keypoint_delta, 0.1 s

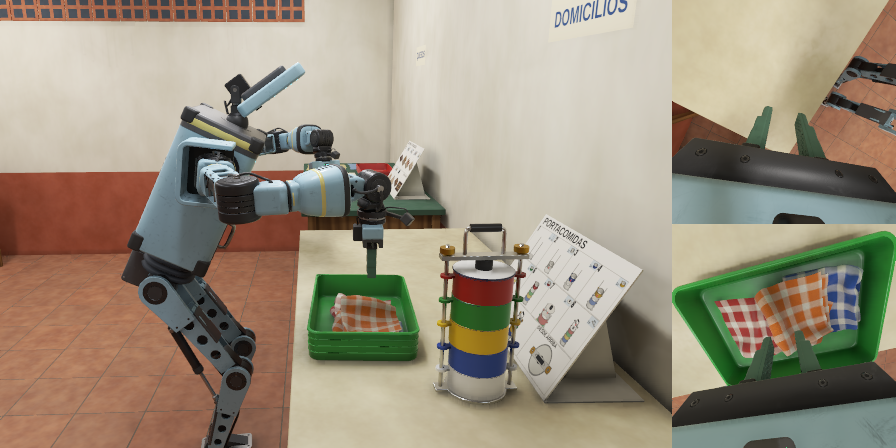R 85 434 1219, 0 100 0, -1 0 -100, 30. L -34 396 1978, 10 96 -24, -93 1 -36, 33. Base. Camera 580, 0 25 97, 100 0 0

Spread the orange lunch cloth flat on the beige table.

R499506501500500518500500482 L500500500 B500500500
